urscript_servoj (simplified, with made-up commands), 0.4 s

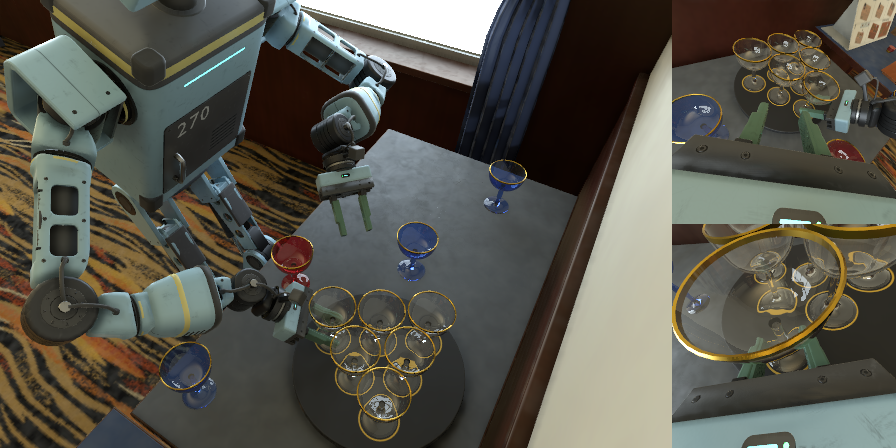R joints 74 49 -95 107 -7 -37 -98, 526 -168 45, 74 36 -57, 44 -90 0, 44. L joints 71 32 -74 122 17 -58 -131, 483 -12 193, 63 -56 -53, -66 -75 1, 44. Torso joints 449. Base. Camera 798 -585 920, -36 57 -74, 84 54 0
right: servoj([1.2914, 0.8623, -1.6550, 1.8682, -0.1276, -0.6431, -1.7086])
right: rq_move(154)
left: servoj([1.2411, 0.5540, -1.2847, 2.1266, 0.3026, -1.0110, -2.2902])
left: rq_move(154)
set_torso([0.449])
set_base([0.000, 0.000, 0.0000])

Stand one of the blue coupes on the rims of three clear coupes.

right: servoj([1.2728, 0.9939, -1.6505, 2.0634, -0.1457, -0.7267, -1.7054])
left: servoj([1.1784, 0.6777, -1.2462, 2.1556, 0.2349, -0.9908, -2.2218])
